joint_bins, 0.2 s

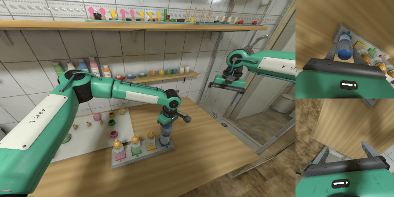R joints 131 54 -123 96 -67 90 -117, 580 -364 1167, 0 0 -100, 47 88 0, 110. L joints 104 5 -105 93 103 -76 125, 514 -95 1006, 0 0 -100, -63 77 0, 52. Torso joints 648. Base. Camera 142 1 1459, 83 2 -55, 3 -100 0

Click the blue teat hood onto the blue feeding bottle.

129 128 128 129 128 128 129 255 131 129 131 130 131 125 128 97 128 128 128 128
